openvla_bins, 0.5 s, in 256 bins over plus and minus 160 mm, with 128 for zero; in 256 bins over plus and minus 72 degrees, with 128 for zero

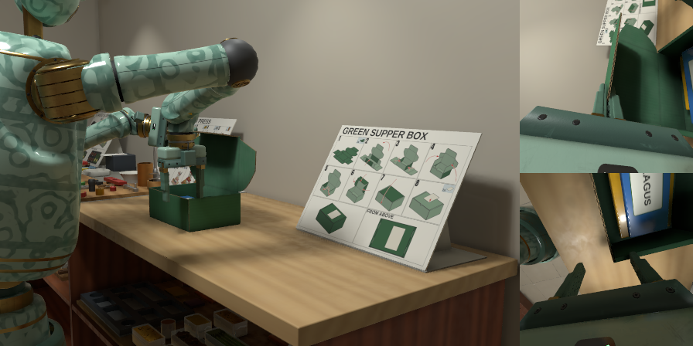R -189 54 1330, 1 99 14, 82 -9 56, 81. L -191 -117 1528, 98 13 -14, -13 99 4, 2. Base. Camera 327, 0 -99 -13

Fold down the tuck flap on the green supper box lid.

129 127 128 128 128 128 95 128 126 128 125 128 132 51 128 128 128
